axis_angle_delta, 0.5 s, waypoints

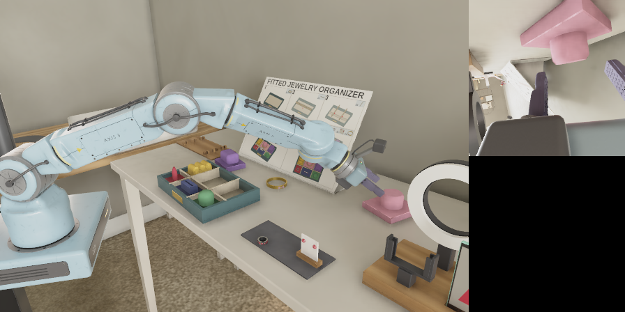R 885 -157 73, 72 -30 -62, 38 92 0, 67. Camera 443 -840 481, 13 92 -37, 99 -16 -5

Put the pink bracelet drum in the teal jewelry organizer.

position: 3.3 -0.6 -2.8; rotation: 0.05 -0.55 0.84 0.2
